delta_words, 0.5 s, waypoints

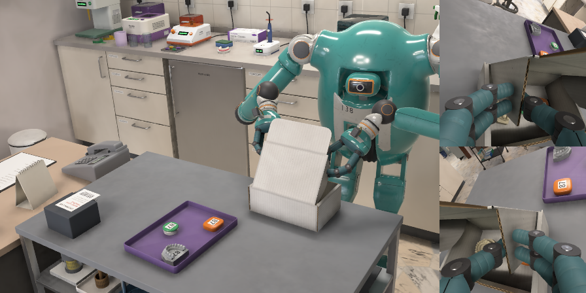R 106 697 1458, -7 59 -81, -85 38 35, 0, tips 0 -9 145, 12 7 146, -12 9 146. L 270 702 1337, -74 58 -35, -62 -38 68, 0, tips 0 10 146, 12 -6 145, -12 -7 147. Base. Camera 853, -3 41 91, 100 7 0

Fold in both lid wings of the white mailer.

R right 10 down 35 away 11 ccw 1t500514493i500492497m500488495 L right 7 down 36 away 14 tipaway 1t500483491i500507497m500513494 B500500500
